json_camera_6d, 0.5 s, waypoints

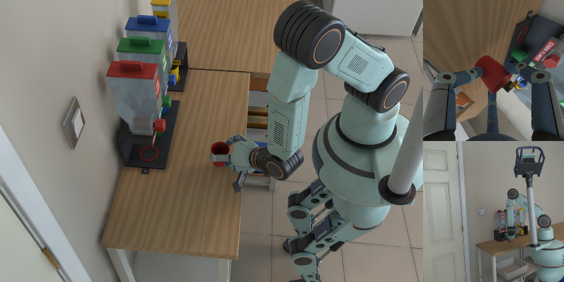R 36 41 1237, -57 -4 82, -44 -83 -34, 52, tips 0 -30 145, 33 15 146, -33 15 146. Base. Camera 1878, -1 -64 -76
{"arm": {"position": [0.036, 0.041, 1.237], "rotation": [-0.695, 0.557, -0.455, -0.443, -0.830, -0.340], "gripper": 0.052, "thumb": [0.000, -0.030, 0.145], "index": [0.033, 0.015, 0.146], "middle": [-0.033, 0.015, 0.146]}, "base": [0.000, 0.000, 0.000]}

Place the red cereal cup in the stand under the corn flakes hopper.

{"arm": {"position": [-0.039, 0.007, 1.249], "rotation": [-0.418, 0.698, -0.582, -0.524, -0.709, -0.473], "gripper": 0.037, "thumb": [0.000, -0.028, 0.145], "index": [0.021, 0.013, 0.143], "middle": [-0.021, 0.014, 0.143]}, "base": [0.000, 0.000, 0.000]}
